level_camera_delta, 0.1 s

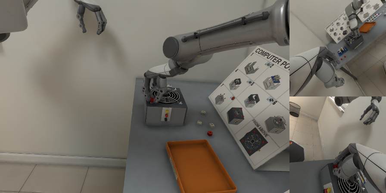R 52 330 559, -2 100 4, -76 -4 65, 8, tips 16 37 134, 26 63 135, 7 61 135, -11 44 64. L -223 168 836, 0 100 0, -100 0 10, 49, tips 13 -18 134, 25 -84 135, 6 -84 135, -11 -84 131. Base. Camera 438, 3 50 86, 100 -7 0

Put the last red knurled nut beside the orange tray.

R501499500499463500492t501513496i498493497m500493497r500501498 L499500500500500500501t500500500i500500500m500500500r500500500 B500500500
